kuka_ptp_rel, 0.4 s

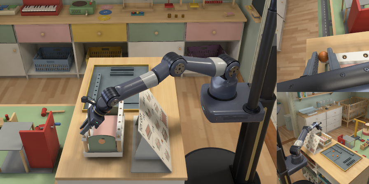R joints -29 75 20 -17 47 28, 796 350 181, 63 10 -77, 15 -99 -1, 24. Torso joints 589. Base. Camera 532 1481 1196, 0 -81 -58, -100 1 -2

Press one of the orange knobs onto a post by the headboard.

PTP_REL {A1 -0.34, A2 0.79, A3 -0.34, A4 -0.39, A5 -0.33, A6 0.61}
GRIP(0.0)
